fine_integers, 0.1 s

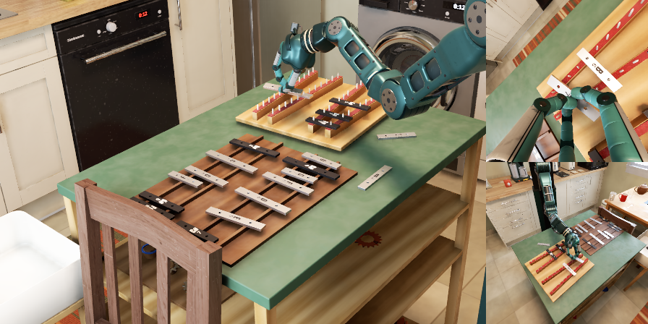R 731 84 103, 47 18 -86, -62 -63 -47, 11, tips 0 9 142, 14 8 152, -13 8 152. Base. Camera -758 879 802, 80 -36 -48, -43 -90 -5
73086,8443,10312,-24892,11037,-5298,1085,0,916,14226,1426,823,15199,-1346,777,15196,0,0,0

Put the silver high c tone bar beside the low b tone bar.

75505,6045,9475,-23853,13209,-4177,0,0,921,14234,-971,-575,13502,1050,-620,13497,8,-2,-1
